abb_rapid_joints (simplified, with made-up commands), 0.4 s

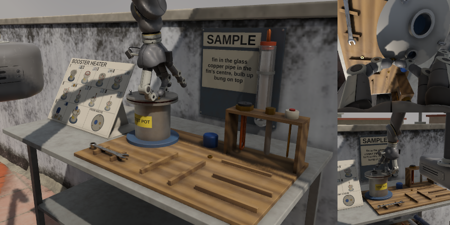R joints -22 38 -7 108 4 29 -15, 608 157 181, 16 5 -99, 96 24 17, 6, tips 0 -16 158, 30 116 165, 0 13 160, -30 120 161. Torso joints 907. Base. Camera -30 -565 385, 67 70 -26, 72 -69 0
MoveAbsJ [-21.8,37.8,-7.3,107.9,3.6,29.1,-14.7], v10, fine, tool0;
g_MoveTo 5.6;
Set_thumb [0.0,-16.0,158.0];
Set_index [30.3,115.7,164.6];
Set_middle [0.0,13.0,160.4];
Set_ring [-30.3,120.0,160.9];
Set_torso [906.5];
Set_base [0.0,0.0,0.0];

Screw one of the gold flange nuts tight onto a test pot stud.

MoveAbsJ [-31.9,40.2,-20.3,106.1,17.4,35.1,22.1], v150, fine, tool0;
g_MoveTo 0.0;
Set_thumb [0.0,6.1,142.1];
Set_index [30.3,110.0,169.2];
Set_middle [0.0,-22.0,133.3];
Set_ring [-30.3,107.6,169.8];
Set_base [0.1,0.0,0.0];
